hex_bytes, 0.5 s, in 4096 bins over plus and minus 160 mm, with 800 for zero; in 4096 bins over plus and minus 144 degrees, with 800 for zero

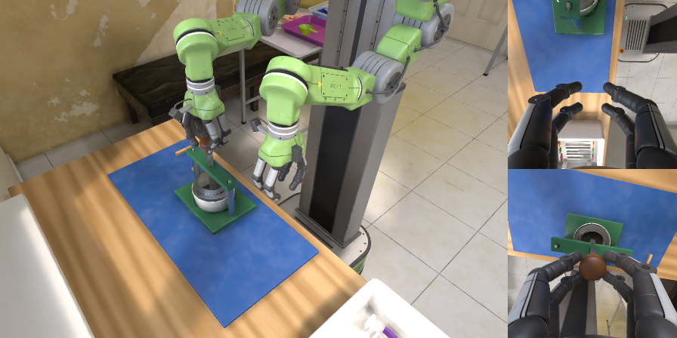R -116 543 689, 0 100 0, -78 0 63, 30, tips 18 -22 147, 18 23 146, -18 23 147, -18 -23 147. L 54 555 550, 0 100 1, 77 0 64, 30, tips 19 23 147, 18 -23 147, -18 -23 147, -18 23 146. Base. Camera 770, 0 68 74, 100 0 0

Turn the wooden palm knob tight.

8048057FB7FF7FF77DF558018577CA80076A7B88007657B48008A27AF800800800800800800C2E800800800800800800800800800800800800800800800
